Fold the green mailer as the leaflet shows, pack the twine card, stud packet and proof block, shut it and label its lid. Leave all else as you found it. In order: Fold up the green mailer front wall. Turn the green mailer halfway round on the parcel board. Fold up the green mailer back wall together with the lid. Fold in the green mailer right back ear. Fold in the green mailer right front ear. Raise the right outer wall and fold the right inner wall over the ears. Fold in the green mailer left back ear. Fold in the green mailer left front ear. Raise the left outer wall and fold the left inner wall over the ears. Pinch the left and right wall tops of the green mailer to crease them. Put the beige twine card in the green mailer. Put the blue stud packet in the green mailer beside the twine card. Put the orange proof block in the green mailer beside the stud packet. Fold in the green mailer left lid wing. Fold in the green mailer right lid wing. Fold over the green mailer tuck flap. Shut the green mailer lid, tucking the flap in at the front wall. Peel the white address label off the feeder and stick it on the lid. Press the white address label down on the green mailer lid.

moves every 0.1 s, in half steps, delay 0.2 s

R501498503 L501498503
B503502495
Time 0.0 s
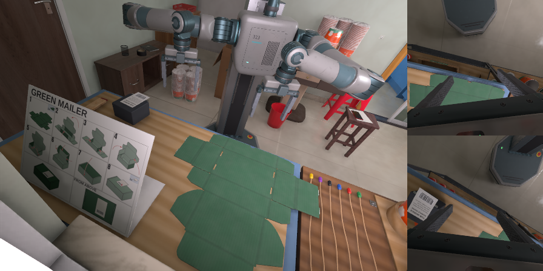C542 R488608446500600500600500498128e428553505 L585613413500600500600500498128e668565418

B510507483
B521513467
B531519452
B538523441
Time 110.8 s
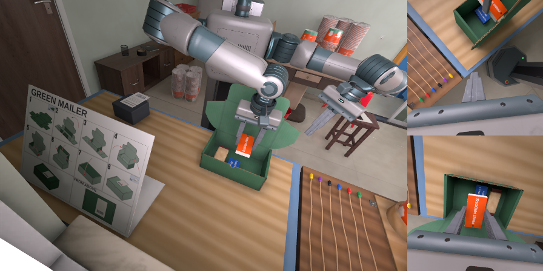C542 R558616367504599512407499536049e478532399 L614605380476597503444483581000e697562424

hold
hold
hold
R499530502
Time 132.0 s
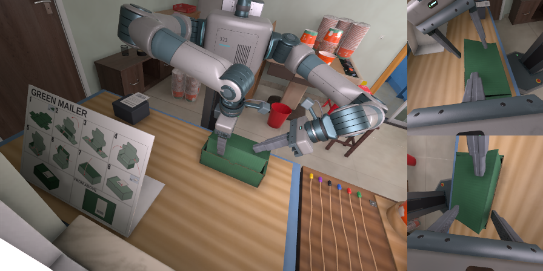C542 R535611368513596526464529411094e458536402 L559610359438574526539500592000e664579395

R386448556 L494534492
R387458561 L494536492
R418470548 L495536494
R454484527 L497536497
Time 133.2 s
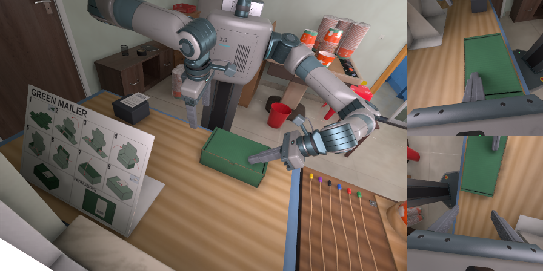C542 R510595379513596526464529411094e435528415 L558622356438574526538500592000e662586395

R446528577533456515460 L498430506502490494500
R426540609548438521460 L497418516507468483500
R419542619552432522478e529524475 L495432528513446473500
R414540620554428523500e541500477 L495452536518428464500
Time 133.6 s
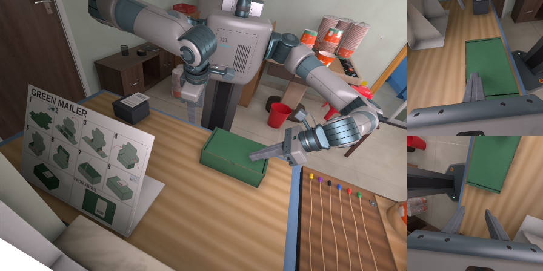C542 R506598386504593537475537411052e436529415 L558616357438575525535498594000e663583395

R413538617555428524500e557476478 L496466541521420460500
R412536615555428526500e560484475 L498474541521416460500
R413536611555428526500e561500471 L497480543521416459500
R411536608555428526500e562510469 L499480544521416459500
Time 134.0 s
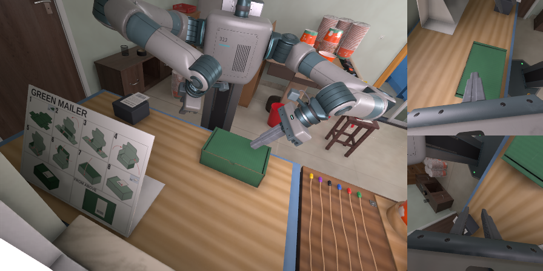C542 R492605405474577559503561421036e441530411 L558608362448585510496486599000e665573395

R410536606555430524500e561528467 L498478546521416459500
R413536603555430524500e572532464 L500478546521416459500
R414536599555430524500e577542461 L500476548521416459500
R417536598555428524500e578564459 L501478551521416459500
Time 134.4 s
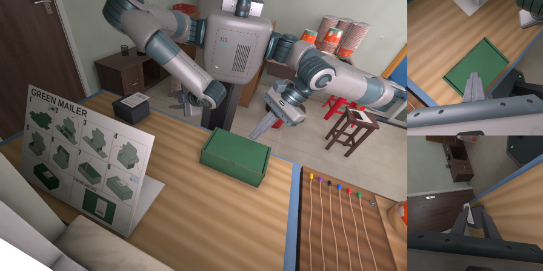C542 R478611422440552561520584449036e450530407 L557605369467594500448482584000e661561391

R421534591552432522500e573584462 L502478549519420460500
R444524564537450516500e548574473 L499482535513442471500
R470512537 L500488521
hold
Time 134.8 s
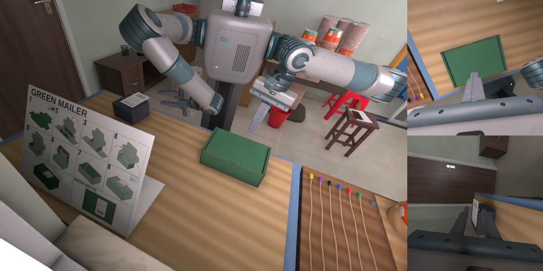C542 R465617437414525544521597485036e462539401 L558602377489599501414490550000e649550386

hold
hold
hold
hold
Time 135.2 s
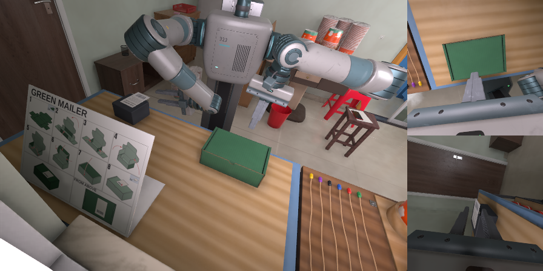C542 R463618440410521539519598492036e465544399 L558601378493600502409493541000e645547385

R480514510
R461528517
R449532524
R449526524
R451516522
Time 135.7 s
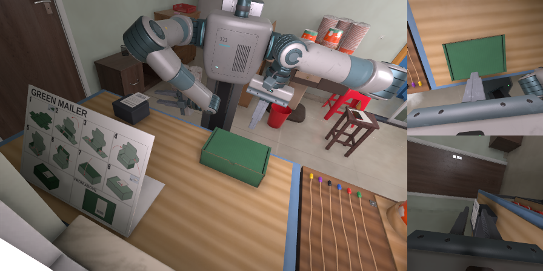C542 R461620441410521539520598492036e463546399 L558601378493600503409493541000e645547385

R454510521e467506511
R455510522
R458508520
R470506516500500500500
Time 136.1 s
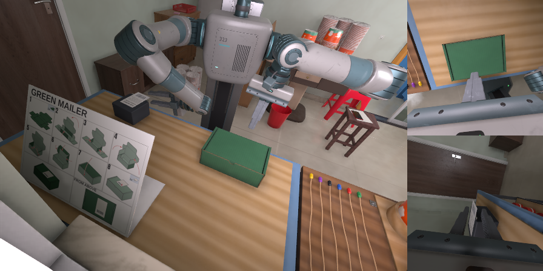C542 R452624445410521539520598492036e456549401 L558601378493600503409493541000e645547385

R482502509
hold
hold
hold
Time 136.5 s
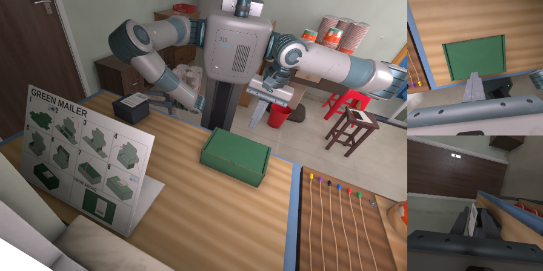C542 R447625447410521539519598492036e452549402 L558601378493600503409493541000e645547385

R499500502500500500464
hold
hold
hold
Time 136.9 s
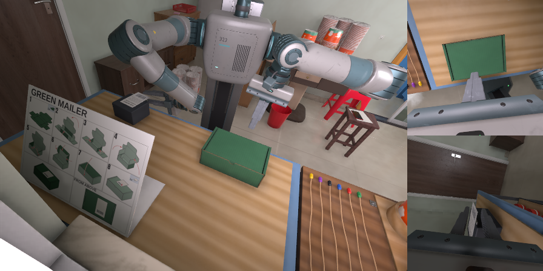C542 R447625447410521539519598492018e452549402 L558601378493600503409493541000e645547385

hold
hold
R499496502
R500486500
R498476499
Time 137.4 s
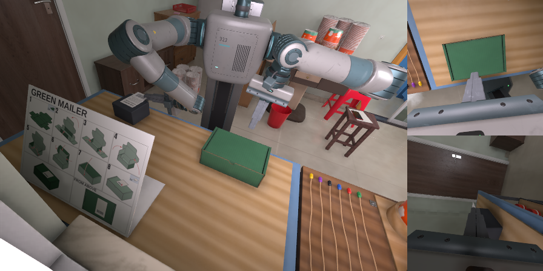C542 R447625447410520539519598492000e452549402 L558601378493600503409493541000e645547385

R499470497
R499464497
R499458497
R499448497499498497500
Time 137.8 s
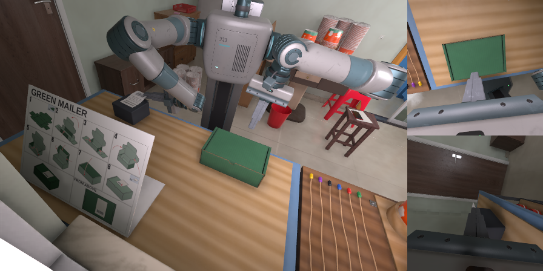C542 R446622447410521539519598492000e451546403 L558601378493600503409493541000e645547385

R497438497e484434518
R498430499496500492500e476418528
R500424500494500486500e466406542
R501436503493500483500e463416543
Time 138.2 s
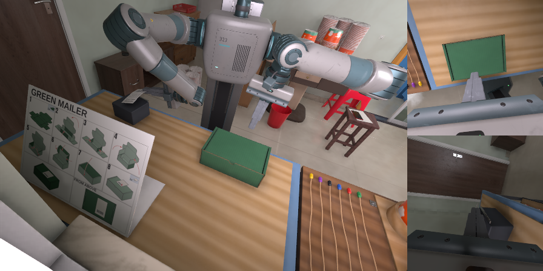C542 R446614446410522538521597492000e449539405 L558601378493600503409493541000e645547385

R499458502
R499480502
hold
hold
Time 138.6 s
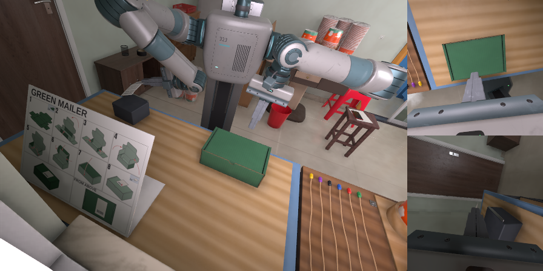C542 R446604446412531537528595488000e444525411 L558601378493600503409493541000e645547385

hold
R550494493482520478500
R603490484464542453500e458432554
R645484472455566438500e437422575
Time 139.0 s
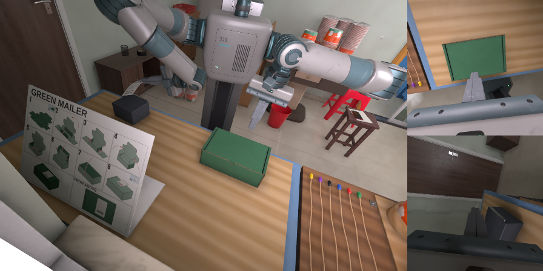C542 R446603446413531537529595488000e444524412 L558601378493600503409493541000e645547385

R661482467456580432500e425440579
R666482458464594434500e422472570
R669484448474602437500e419500558
R668486438485612441500e423526545
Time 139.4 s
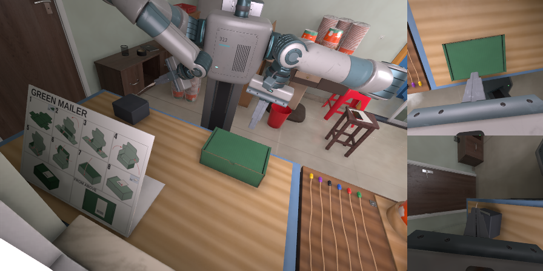C542 R465602442439561550545579459000e436514421 L558601378493600503409493541000e645547385

R666488426495618444500e424548535
R660492410508624448500e427568525
R654496395518626449500e431584518
R647502380530628451500e438602510
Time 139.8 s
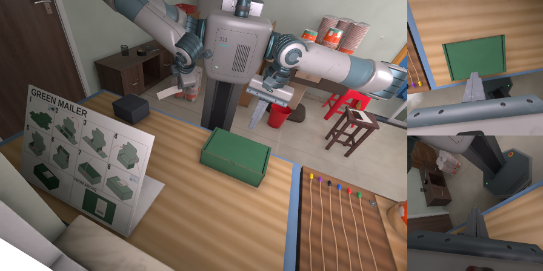C542 R492600433497579561533558426000e424515430 L558601378493600503409493541000e645547385

R639508363540628452500e447616502
R629516348551628451500e455632496
R621522335557626451500e464644493
R609530327562620450500e473660492
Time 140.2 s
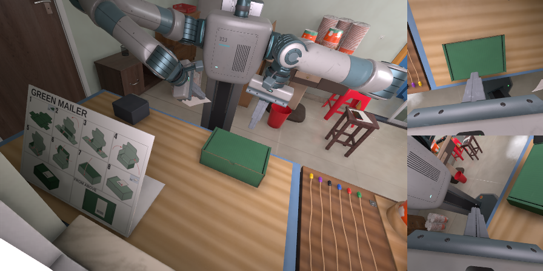C542 R516600415558564551495565424000e415529431 L558601378493600502409493541000e645547385

R596534322564614449500e488676490
R580538330562604450500e500682492
R566540344557592453500e511684497
R555540358554582456500e525686501
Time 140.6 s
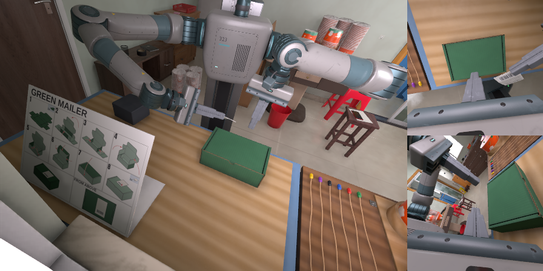C542 R535603388594530515477589460000e411552429 L558601378493600502409493541000e645547385

R537534396540562466500e523646505
R520524441e517596507
R507512477e509548505
Re503524505
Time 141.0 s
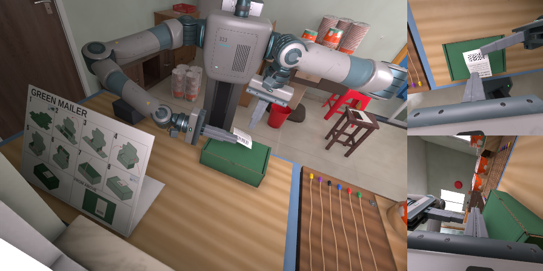C542 R545608364597507476491600497000e413579429 L558601378493600502409493541000e645547385

hold
hold
hold
hold
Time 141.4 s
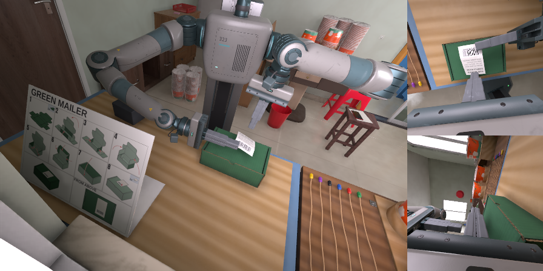C542 R546610361595505469495600501000e414585430 L558601378493600502409493541000e645547385

hold
hold
L502500501
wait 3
R502518501
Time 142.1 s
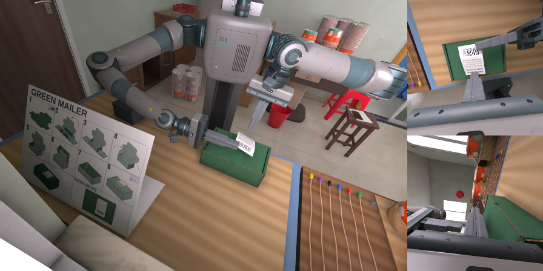C542 R546610361595505469495600501000e414585430 L558601378493600503409493541000e646547385

R504536499500498500500 L501502503
R504546499 L501530503500498500500
R504542499 L501562503
R504536501 L503584503
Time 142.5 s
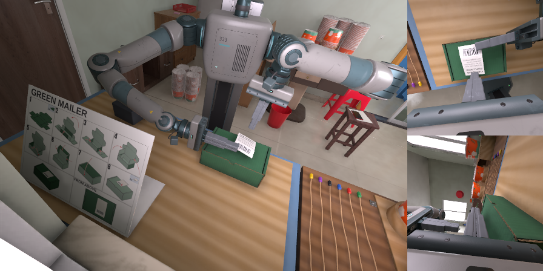C542 R546613361595505469495600501000e415587430 L558602378493600502409493541000e646547385

R501530503 L503590503500498500500
R501520503 L503578503
L503564505
L501550503
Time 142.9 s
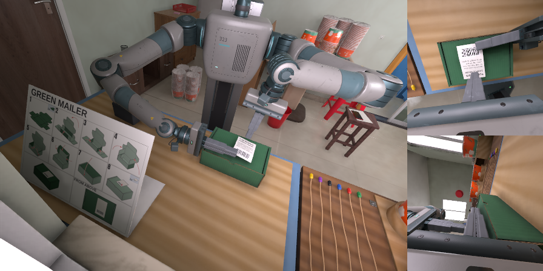C542 R546620361595505470495600501000e416591430 L558615378494600503409493540000e646554384

L501542503
L499528502e498514499
Le498506499
hold
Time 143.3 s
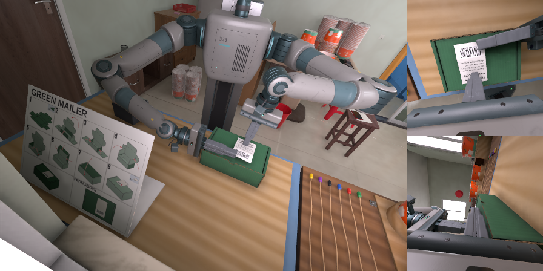C542 R546621361595505470495600501000e417592430 L558623378493600503409493540000e647560384

hold
hold
hold
hold
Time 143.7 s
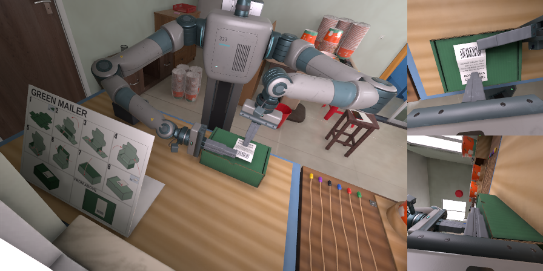C542 R546621361595505470495600501000e417592430 L558624378494600502409493540000e647560384

R501498498
hold
hold
R501496498500500500500
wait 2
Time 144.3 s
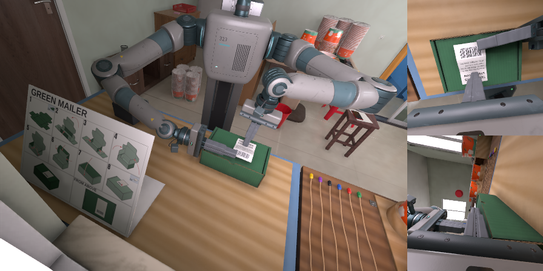C542 R546621361595505470495600501000e417592430 L558624378494600503409493540000e647560384

R500498500500500500510
hold
R497506501
R479502506501500503500
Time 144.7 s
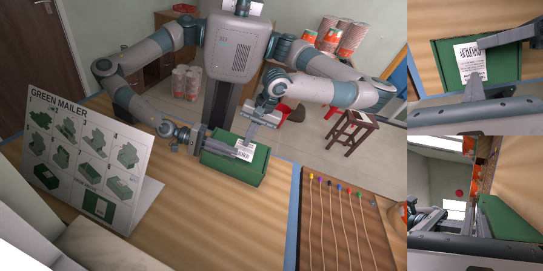C542 R547620361595505470495600501009e417591429 L558624378494600502409493540000e647560384

R460500515502500507500
R439498521503500511500 L501508503
R431492527504500514500
R439470540507500519500
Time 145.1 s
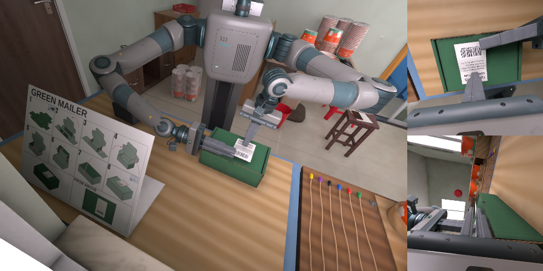C542 R543620362595508470493600502009e415589430 L558624378493600503409493540000e647560384

R452448552509500526500 L503506503
R461434563509500532500 L501492498
R467430565510500535500 L498474493
R474442555508500528500e486350519 L492466479
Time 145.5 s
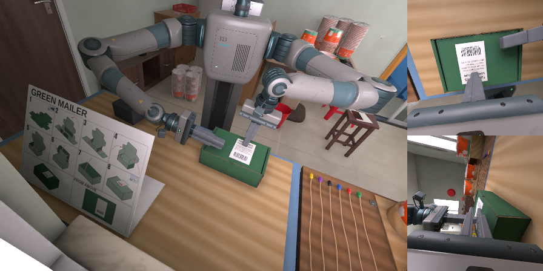C542 R534615368594519470482598506010e407575435 L558624378493600502409493540000e647560384

R485462535505500518500e496406511 L485472462
L482492459
L485512466
L492526479
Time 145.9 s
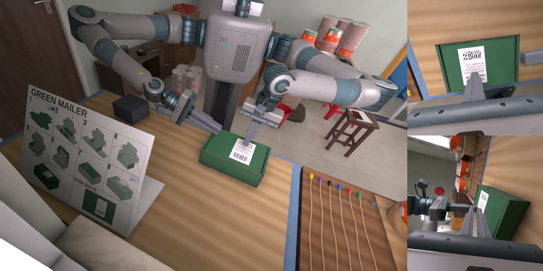C542 R530606376590533471468594510010e403551438 L557620374493600503409493540000e645558384

R501498503 L497532491
L499526496
hold
L499498497
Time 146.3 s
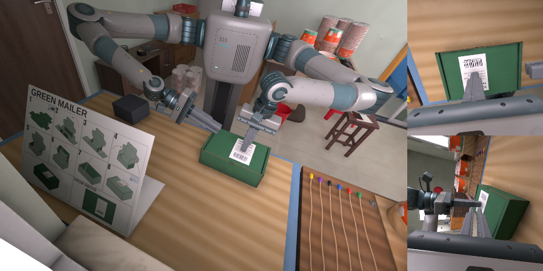C542 R529606376589534471467594510010e404549438 L555624370494600503409493540000e643560383

L497476491
L491466476
L483468459
L482488457
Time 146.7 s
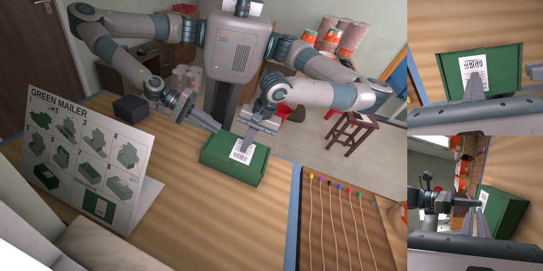C542 R529606376589534471467594510010e404549438 L554623369494600503409493540000e642561383

L484510466
L490526480e485510495
L497532491
L499528496
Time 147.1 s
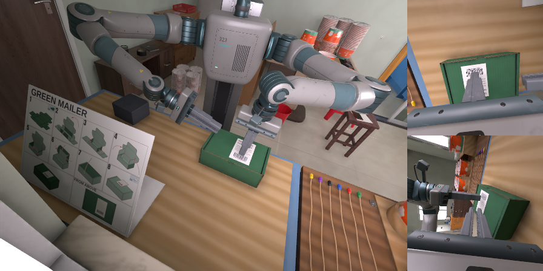C542 R529606376589534471467594510010e403549438 L552621363494600503409493540000e639559381

hold
L502496501
L501468503
L503442505
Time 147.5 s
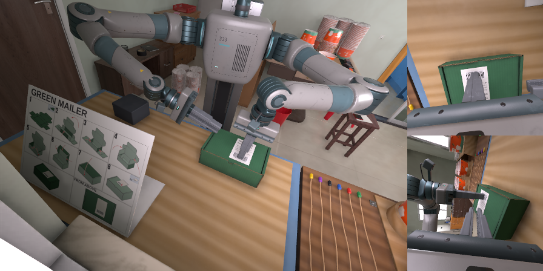C542 R529606377589534471467594510010e403549438 L551624362494600503409493540000e638560381

L504418508
L504426508
L503450505
hold
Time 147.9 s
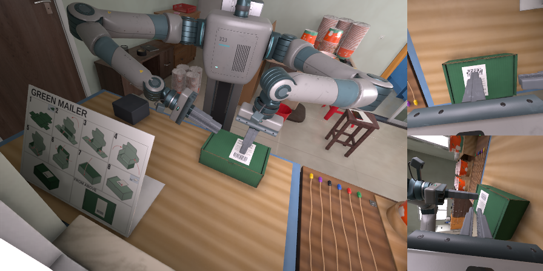C542 R529606376589534471467594510010e404549438 L551616362493600503409493540000e638557381

hold
hold
hold
hold
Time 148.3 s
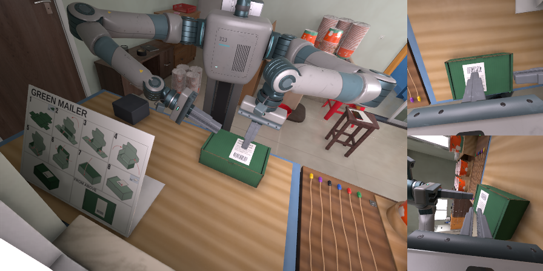C542 R529606376589534471467594510010e404549438 L552612362493600503409493540000e638553381

hold
R467470519500500500540 L540478485500500500540
R431444533500500500540 L579458468500500500540
R403420547500500500540 L613440454500500500540
R395412553500498500540 L622434450500500500540
R393410553500498500540 L626432447500500500540
